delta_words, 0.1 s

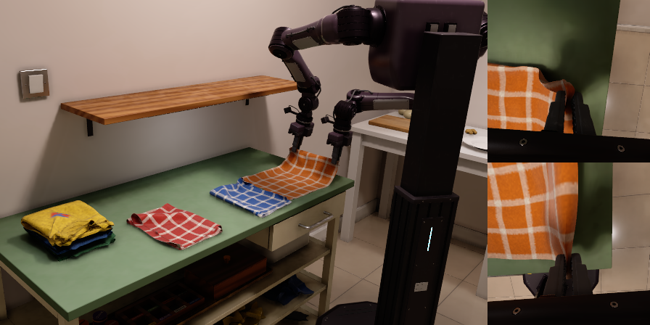R 391 624 1854, -8 100 4, 68 2 73, 7. L 246 625 1993, -16 98 13, 68 2 73, 9. Base. Camera 1492, 1 33 94, 100 -4 0

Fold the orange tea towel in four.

R right 2 away 1 tipaway 0 L right 2 away 1 tipaway 0 close 4 B493511500
